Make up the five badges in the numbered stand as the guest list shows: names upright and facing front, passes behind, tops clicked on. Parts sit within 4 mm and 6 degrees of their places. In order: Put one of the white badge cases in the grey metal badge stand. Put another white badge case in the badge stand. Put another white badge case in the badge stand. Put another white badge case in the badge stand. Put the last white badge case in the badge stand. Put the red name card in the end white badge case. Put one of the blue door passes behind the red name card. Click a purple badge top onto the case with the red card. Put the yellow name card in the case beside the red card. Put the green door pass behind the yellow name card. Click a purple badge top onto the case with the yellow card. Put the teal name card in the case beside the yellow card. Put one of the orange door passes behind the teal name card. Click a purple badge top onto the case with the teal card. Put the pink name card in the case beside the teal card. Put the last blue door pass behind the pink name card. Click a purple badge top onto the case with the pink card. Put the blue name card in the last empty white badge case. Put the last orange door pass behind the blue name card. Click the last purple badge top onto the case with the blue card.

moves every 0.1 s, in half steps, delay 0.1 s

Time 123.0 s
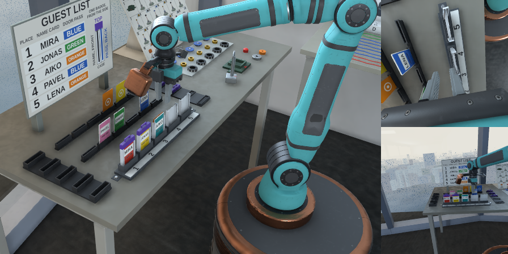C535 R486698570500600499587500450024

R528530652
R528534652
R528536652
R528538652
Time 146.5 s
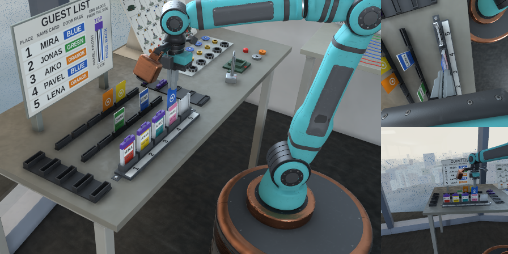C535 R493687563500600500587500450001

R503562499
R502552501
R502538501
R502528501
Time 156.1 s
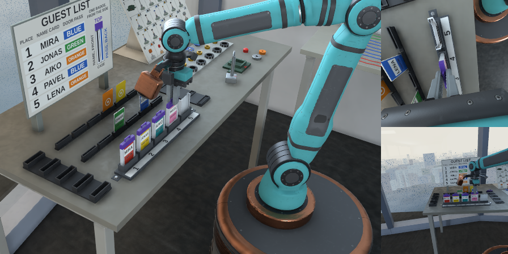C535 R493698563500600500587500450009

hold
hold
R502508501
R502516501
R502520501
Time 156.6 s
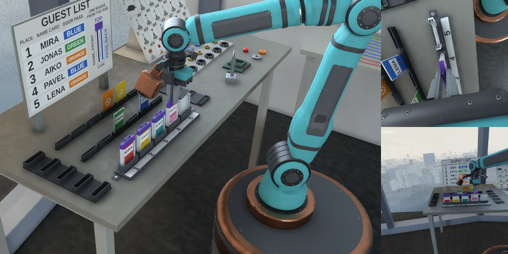C535 R493698563500600500587500450009

R501514498
R501508498
hold
hold
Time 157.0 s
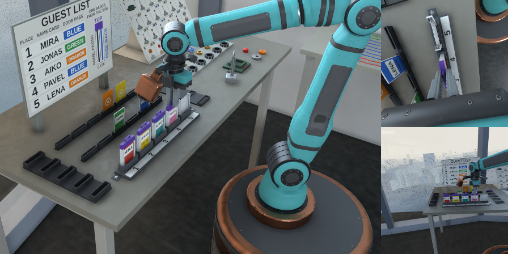C535 R493701563500600500587500450009

hold
hold
hold
R502498501500500500515
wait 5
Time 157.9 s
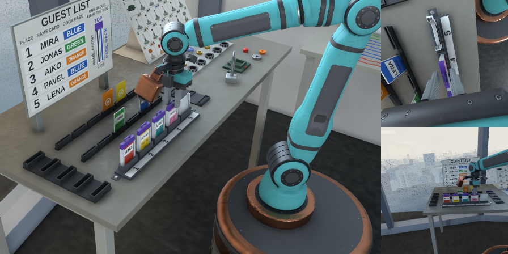C535 R493701563500600500587500450024

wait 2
R503474499
R500454500
R492442509
R478448521
R455470544
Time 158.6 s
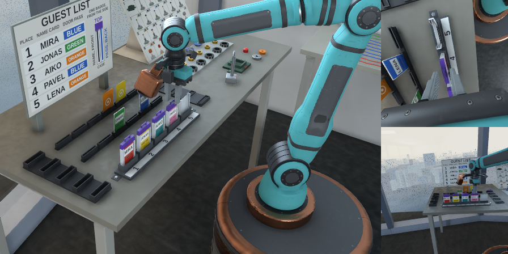C535 R493695563500600500587500450024

R434492563
R417510580
R411520585
R413522584
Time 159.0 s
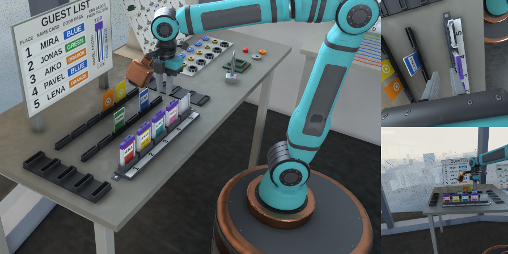C535 R482693573500600499587500450024

R424522574
R443520556
R464518537
R480512520
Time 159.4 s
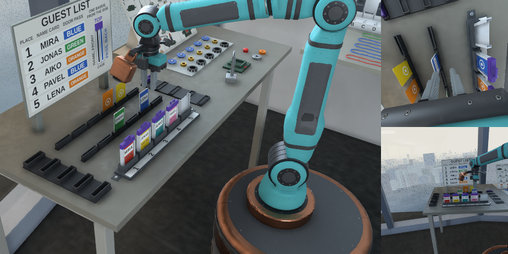C535 R471697583500600499587499450024

hold
hold
hold
hold
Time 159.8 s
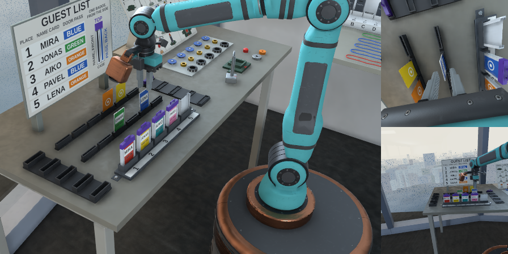C535 R469698585500600500587500450024

R502508501
R502520501
R504528502
R502528501
R503518499
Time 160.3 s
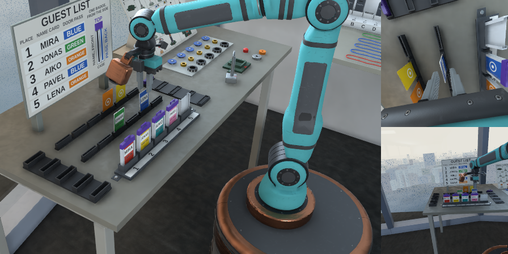C535 R469701585500600500587500450024

hold
R503502499
R502500501500500500476
R502498501
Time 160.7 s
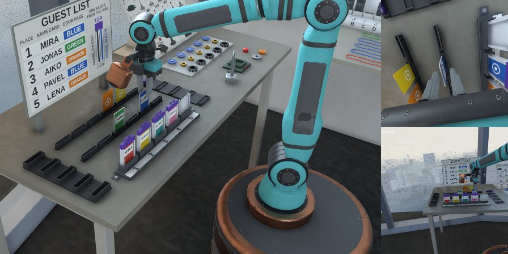C535 R469703585500600500587500450024

hold
hold
hold
hold
R503476499
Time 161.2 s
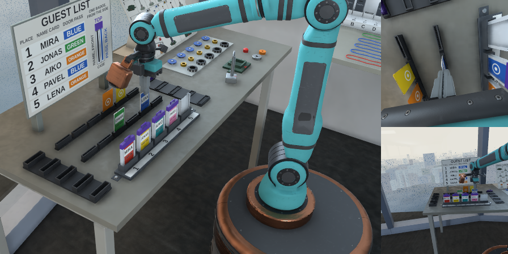C535 R469703585500600500587500450001

R504452500
R512430498
R526420496
R560420491
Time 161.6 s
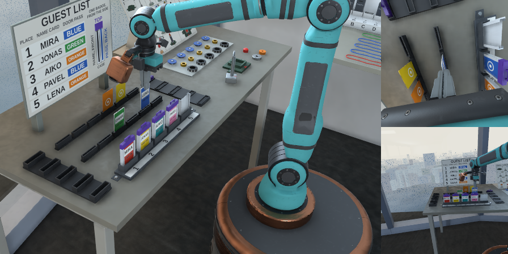C535 R470695585500600500587500450001

R596426485
R626432481
R639440477
R636450478
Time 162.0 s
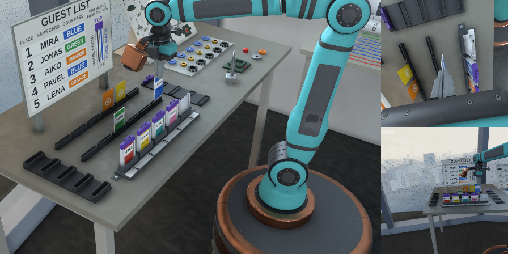C535 R486684583500600500587500450001

R624460480
R593480486
R563498490
R533506495
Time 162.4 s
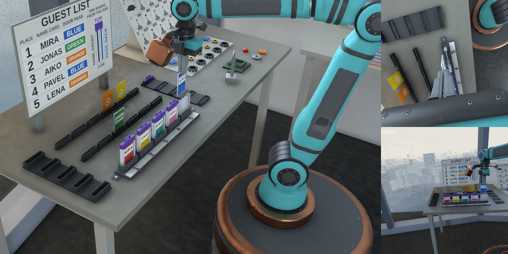C535 R502680580500600500587500450001

hold
hold
hold
hold
R503504499
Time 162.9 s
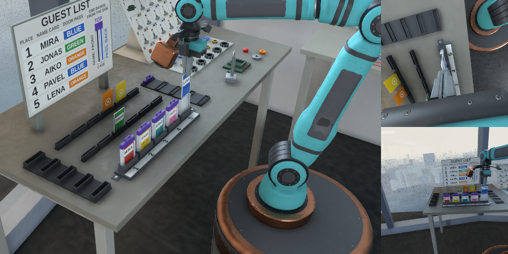C535 R504681580500600500587500450001

R502508501
R502514501
R502518501
R502528501
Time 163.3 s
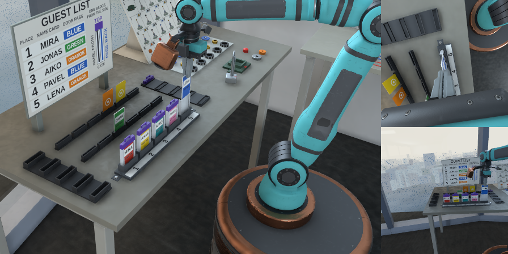C535 R504683580500600500587500450001

R500540500
R500556500
R501568498
R503570499
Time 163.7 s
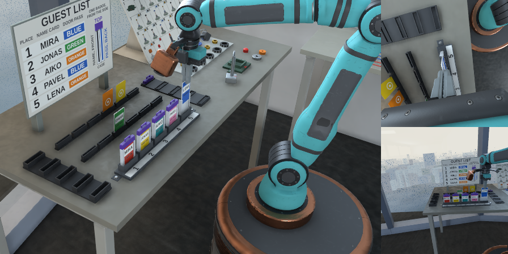C535 R504691580500600500587500450001

R503568499
R503552499
R502538501
R503520499
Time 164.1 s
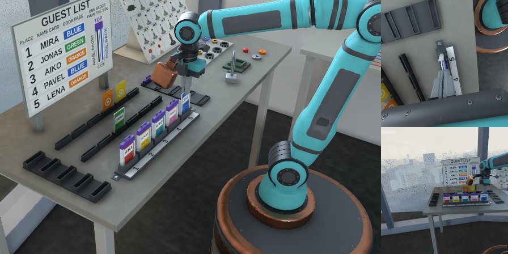C535 R504700580500600500587500450001

hold
hold
hold
hold
R500498500500500500523
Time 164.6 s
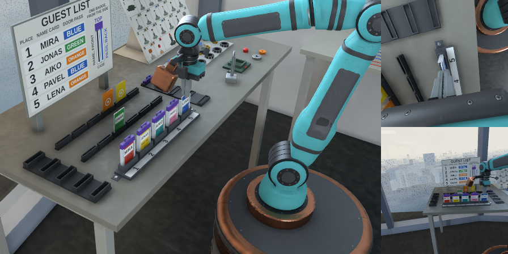C535 R504702580500600500587500450001

hold
hold
hold
R503498499
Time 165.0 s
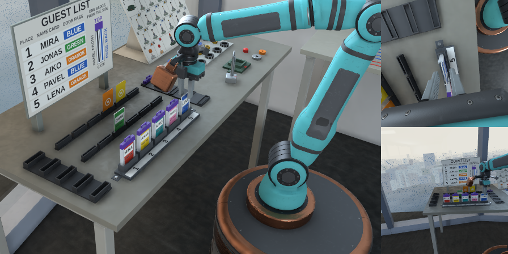C535 R504702580500600500587500450024

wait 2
R503484499
R498470499
R480460500
R455458502
R418470504
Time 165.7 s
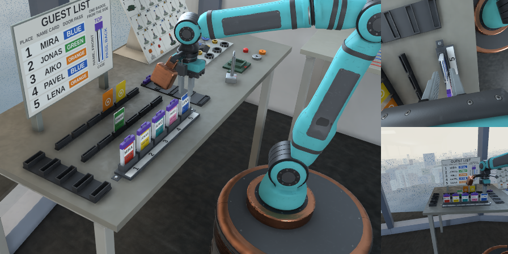C535 R503698580500600500587500450024

R385484504
R359496504
R347502506
R343504506
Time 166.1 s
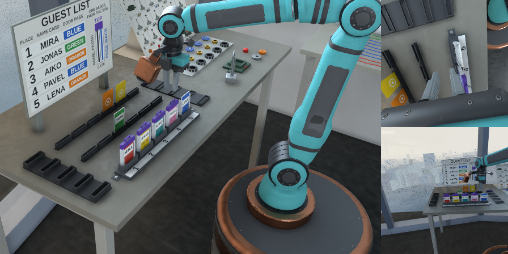C535 R485695581501600500587499450024

R343504506
R343504506
R345504507
R352506505
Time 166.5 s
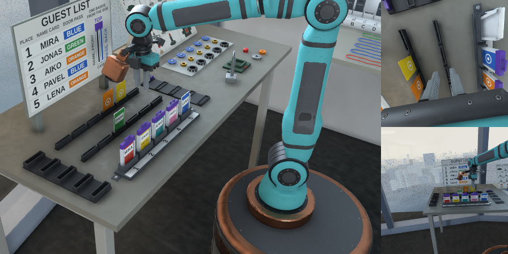C535 R461696582501600500587499450024

R365506505
R397508506
R430510505
R463508504
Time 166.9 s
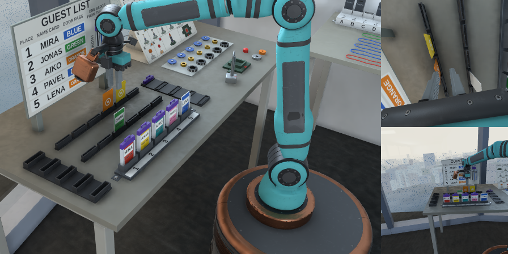C535 R440697582501600500587499450024

hold
hold
hold
hold
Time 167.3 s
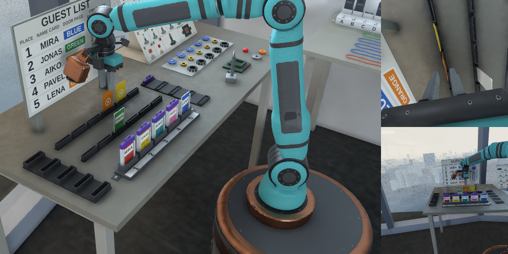C535 R437698582500600500587500450024

R502508501
R503518499
R503524499
R503524499
R502516501
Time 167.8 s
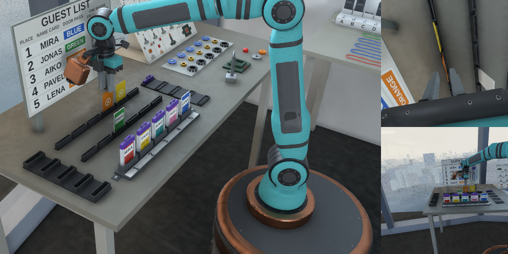C535 R437701582500600500587500450024

R502508501
hold
R502498501499500502476
hold
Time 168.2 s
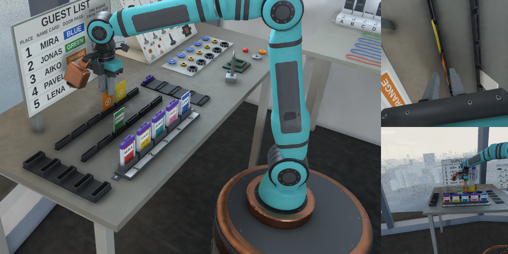C535 R437703582500600500587500450024

hold
hold
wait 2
R502476501
R504450502
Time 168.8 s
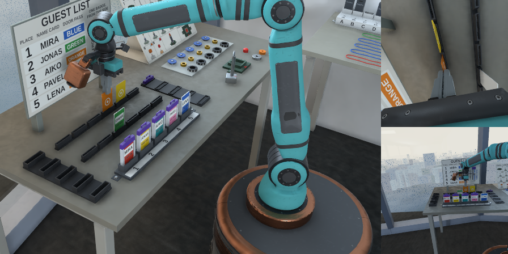C535 R437703582500600500587500450001

R506418501
R513396499
R531388498
R553392499
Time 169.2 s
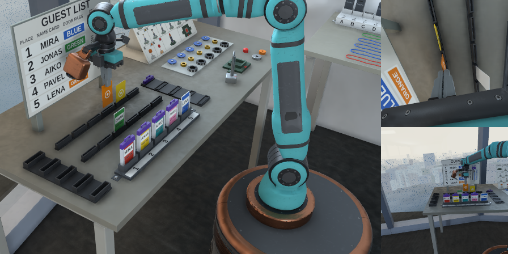C535 R438691582500600500587500450001

R590414498
R621442498
R644468495
R655482495
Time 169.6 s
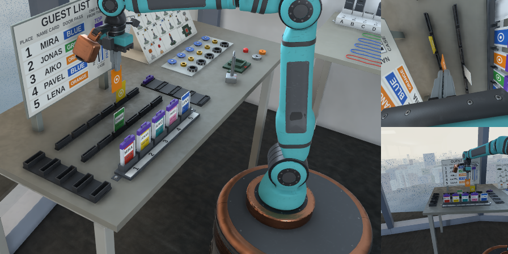C535 R451679582499600500587500450001

R659490495
R659492495
R662492494
R657492494
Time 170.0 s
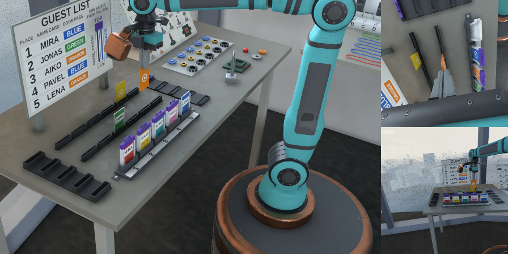C535 R475677581499600500587500450001

R648494495
R631496496
R597504497
R563512497
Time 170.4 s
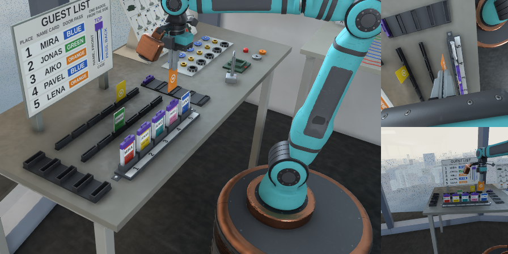C535 R497677581499600500587500450001

R532512496
R514508497
R507502499
hold
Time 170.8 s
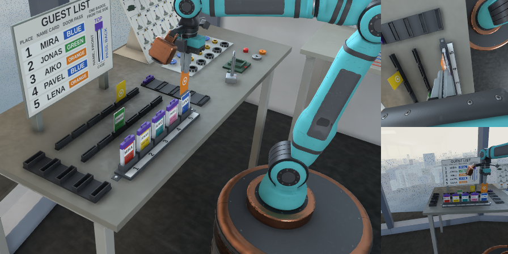C535 R503679581500600500587500450001

hold
hold
R503512499
R503524499
R503530499
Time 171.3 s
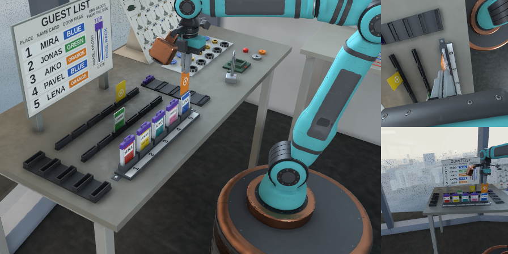C535 R503679581500600500587500450001

R503528499
R503534499
R503542499
R503556499
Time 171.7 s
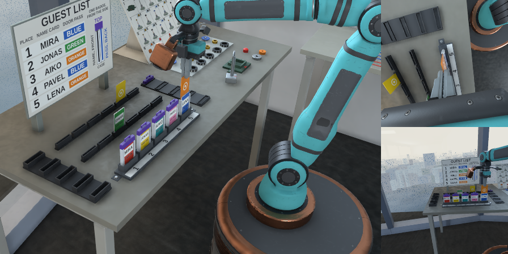C535 R503685581500600500587500450001

R503566499
R503562499
R503552499
R502538501
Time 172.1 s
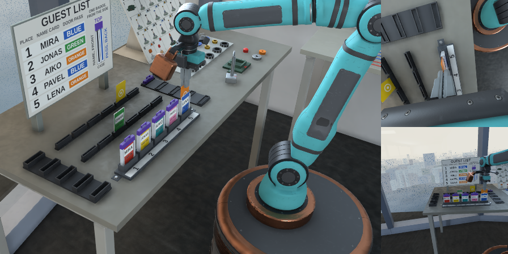C535 R503694581500600500587500450001

R502528501
R502518501
hold
hold
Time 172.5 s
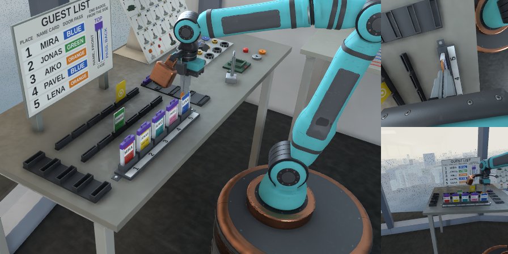C535 R503699581500600500587500450001

hold
hold
R501498498500500500523
hold
hold
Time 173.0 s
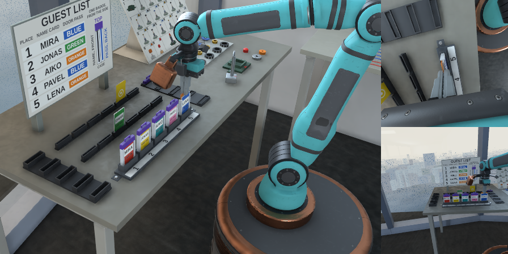C535 R503699581500600500587500450013

hold
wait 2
R501488503
R496480509
R483478534
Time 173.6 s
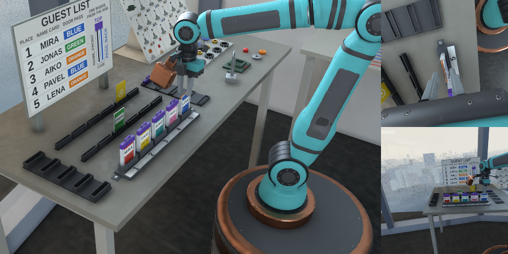C535 R503698581500600500587500450024

R466484564
R448498595
R435512614
R430524627
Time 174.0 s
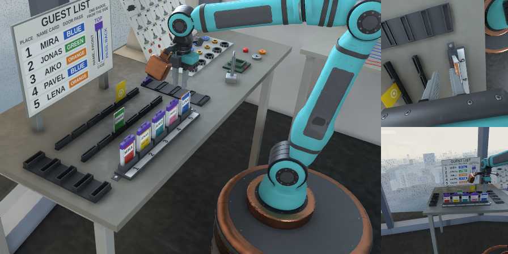C535 R496697593500600499587500450024

R427534632
R427538634
R427540634
R425542633
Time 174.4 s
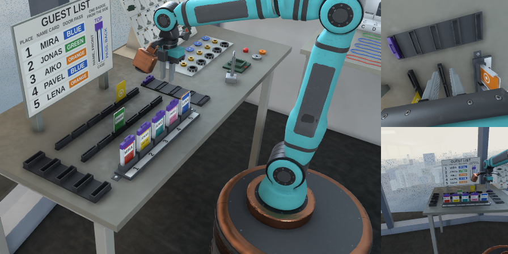C535 R484703613500600499587499450024

R427542634
R430540627
R436538616
R450532590
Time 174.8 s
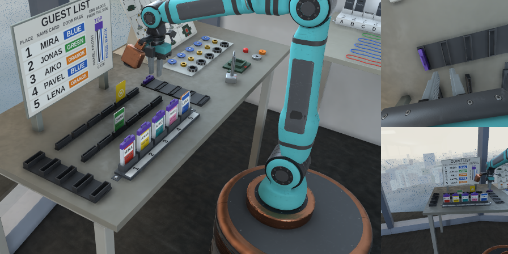C535 R473709632500600499587499450024

R467528562
R482518531
hold
R498502506502500501500
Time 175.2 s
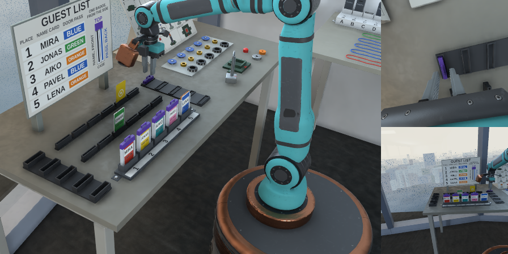C535 R468713640500600499587500450024

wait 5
R501496498
R500496496
hold
hold
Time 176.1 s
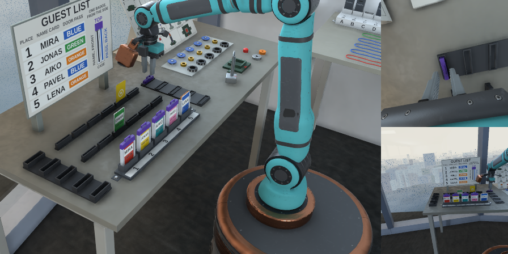C535 R468713640500600500587500450024

hold
hold
R502506501
R502514501
R502528501
